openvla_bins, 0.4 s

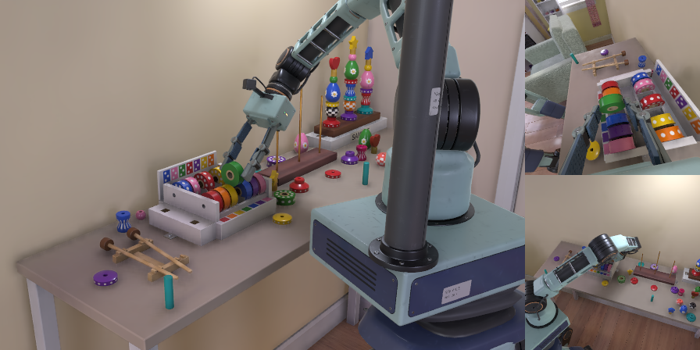R -53 -17 1342, -45 85 -26, -77 -23 59, 52. Base. Camera 591, 1 -93 -36

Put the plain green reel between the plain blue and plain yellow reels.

127 139 132 128 127 129 86 128 128 128
